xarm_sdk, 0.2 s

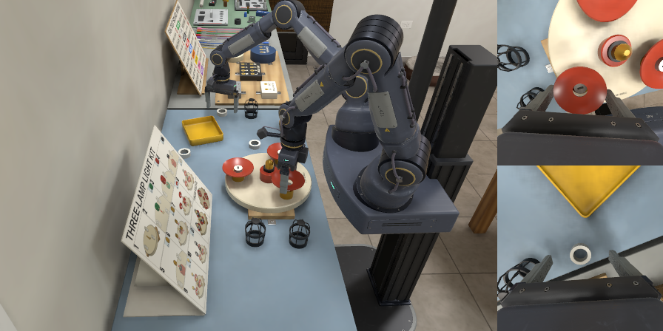R 517 -490 34, 0 0 -100, 93 -37 0, 110. L 320 70 108, 0 0 -100, -39 -92 0, 97. Base. Camera 504 967 854, -6 -79 -61, -100 5 2
right.set_servo_cartesian([516.6, -489.7, 34.2, -179.8, -0.1, 68.6])
right.set_gripper_position(850)
left.set_servo_cartesian([319.7, 70.0, 107.6, -179.9, 0.2, -22.9])
left.set_gripper_position(750)
base.move(0.0, 0.0, 0.0)

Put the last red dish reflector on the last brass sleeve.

right.set_servo_cartesian([516.9, -490.9, 24.3, -180.2, 0.0, 68.5])
right.set_gripper_position(541)
left.set_servo_cartesian([319.0, 69.8, 103.5, -179.9, 0.3, -22.9])
left.set_gripper_position(672)
base.move(0.1, 0.0, 0.0)
